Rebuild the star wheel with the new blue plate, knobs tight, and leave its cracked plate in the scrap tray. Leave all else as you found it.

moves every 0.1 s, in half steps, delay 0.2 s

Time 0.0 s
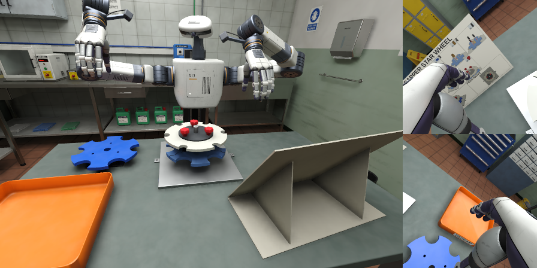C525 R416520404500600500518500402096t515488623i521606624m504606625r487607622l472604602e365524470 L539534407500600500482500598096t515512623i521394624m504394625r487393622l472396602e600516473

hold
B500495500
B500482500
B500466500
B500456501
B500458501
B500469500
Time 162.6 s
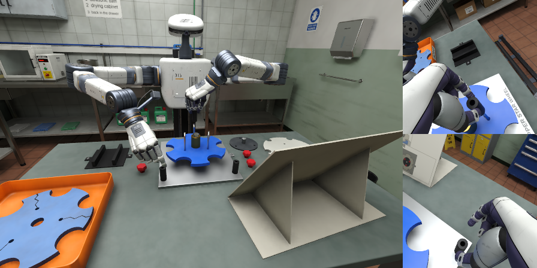C525 R465583374534593516543500410031t515515624i515579626m506543574r490540566l479539560e373530440 L489559426494596526598500522007t515469624i515439625m507455563r490457556l478458551e580526465

hold
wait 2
L500500500498502502500
L498504500
L498510500498500502500e504500503
L500516500e504500503
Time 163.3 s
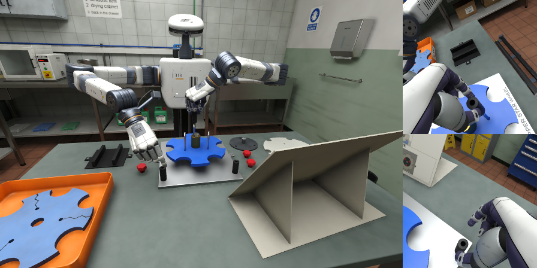C525 R465583374533593516543500410031t515515624i515579626m506543574r490540566l479539560e373530440 L489559426494597525598501521007t515469624i515439625m507455563r490457556l478458551e580526465

L500520500
L500526500
L500542500
L500558500
L502566500
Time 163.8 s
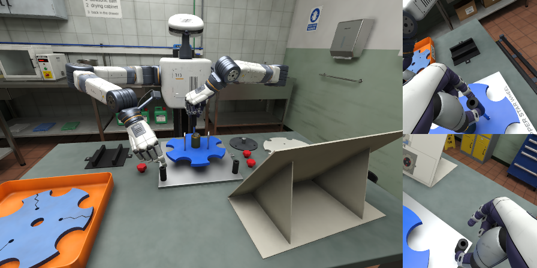C525 R465583374533593516543500410031t515515624i515579626m506543574r490540566l479539560e373530440 L489564426493597524598501521007t515469624i515439625m507455563r490457556l478458551e581529466

L500562500e500524498
L500552500
L500538500
L500522500
hold
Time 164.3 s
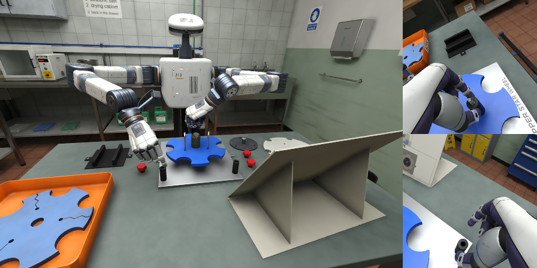C525 R465583374533593516543500410031t515515624i515579626m506543574r490540566l479539560e373530440 L489579426493597524598501521007t515469624i515439625m507455563r490457556l478458551e582535465

hold
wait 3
L500498500
hold
hold
hold
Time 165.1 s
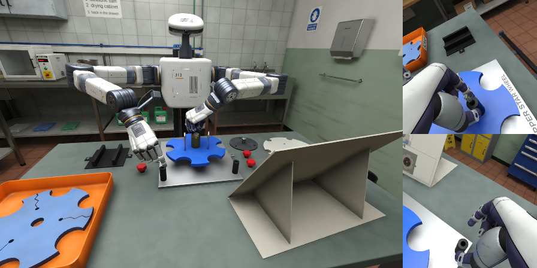C525 R465583374533593516543500410031t515515624i515579626m506543574r490540566l479539560e373530440 L489581426493597524598501521007t515469624i515439625m507455563r490457556l478458551e582536465

Lt501492498i501509497
L500498500t499500500i500501500
L500496500t500502500i500498500
L500492500t500504500i499496500
L500478500t501509500i500489500m500500502r500501502l500501501
L500460500i500489500m500503504r500503503l500501504
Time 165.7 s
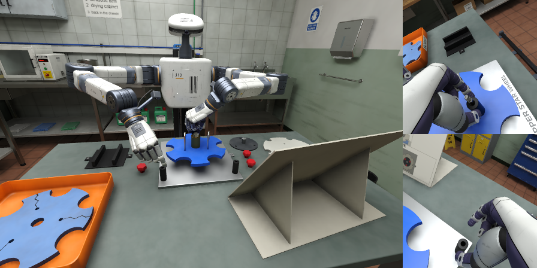C525 R465583374533593516543500410031t515515624i515579626m506543574r490540566l479539560e373530440 L489580426493597524598501521012t514472624i515437625m507455562r490457556l478458551e582535465

L500438498500494500500t500505500i500493500m500501506r500502506l500501503
L507424493502486498500t500501500m500500506r500501504l501501505e504454509
L532426469504468501500m500500506r500500503l500500503
L561444442506448501500m500500505r500500502l500500503
L583470422506436503500r500500502
